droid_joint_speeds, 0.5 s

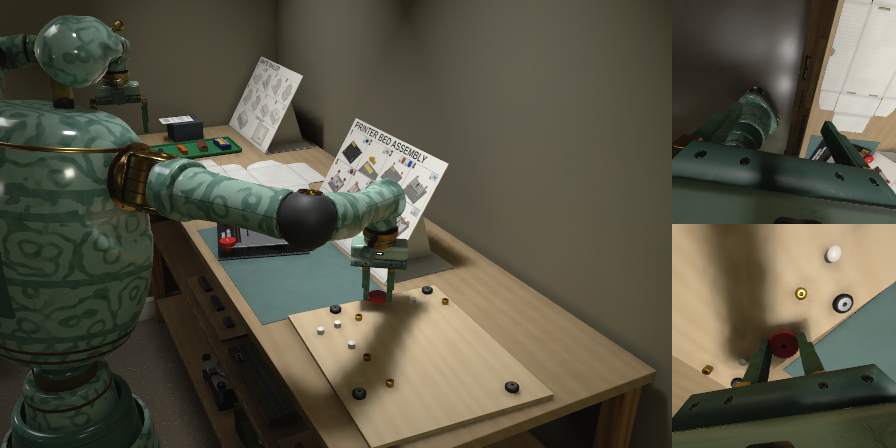R joints 79 94 -82 104 -118 90 -42, 378 -535 39, 1 1 -100, -42 91 0, 36. L joints 143 55 -118 108 149 -109 135, 463 285 239, 0 0 -100, 78 -62 0, 110. Torso joints 259. Base. Camera -659 -1074 720, 78 48 -41, 53 -85 1

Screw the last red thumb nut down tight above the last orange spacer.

[0.05, -0.15, 0.27, 0.29, -0.19, 0.45, -0.43, 1.00, 0.00, 0.00, 0.00, 0.00, 0.00, 0.00, 0.00, 0.00, 0.000, 0.000, 0.000, 0.000]
